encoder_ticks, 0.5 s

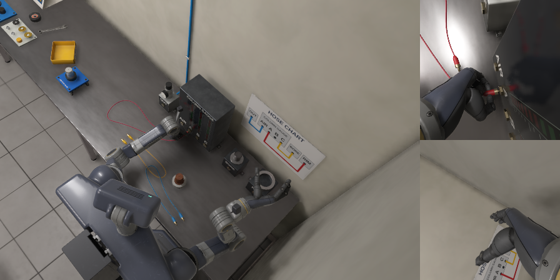R joints 10 65 -11 125 -9 -92 105, 509 -219 539, 89 41 17, 42 -91 0, 96, tips 15 -12 123, 21 106 124, 4 106 125, -13 107 122, -28 104 102. L joints 48 47 -55 81 33 -88 124, 595 298 30, 52 -51 -68, 9 -76 64, 1, tips 16 -35 106, 19 -57 108, 6 -45 63, -10 -43 56, -22 -42 50. Torso joints 526. Base. Camera -33 -298 1607, 39 27 -88, 71 -69 10
2158,2784,1921,3468,1946,996,3240,96,15,-12,123,21,106,124,4,106,125,-13,107,122,-28,104,102,2591,2583,1417,2972,2418,1052,3459,1,16,-35,106,19,-57,108,6,-45,63,-10,-43,56,-22,-42,50,526,0,0,2048

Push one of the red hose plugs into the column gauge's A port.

2158,2781,1921,3465,1946,1001,3241,96,15,-12,123,21,106,124,4,106,125,-13,107,122,-28,104,102,2562,2607,1430,2933,2426,1063,3458,0,20,-57,91,23,-35,92,6,-45,63,-10,-43,55,-21,-42,50,526,0,0,2048
